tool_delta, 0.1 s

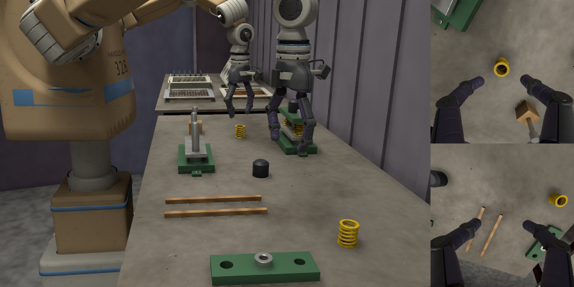R 138 215 715, 0 100 0, 45 0 -89, 64, tips 0 -41 146, 0 40 147. L 77 274 1224, 0 100 0, -70 0 -72, 56, tips 0 36 146, 0 -36 146. Base. Camera 360, 0 30 95, 100 0 0

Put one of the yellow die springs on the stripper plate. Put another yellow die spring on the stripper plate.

R506547504500501517501t500499500i500500500 L500500500500500500501t500500500i500500500 B500500500
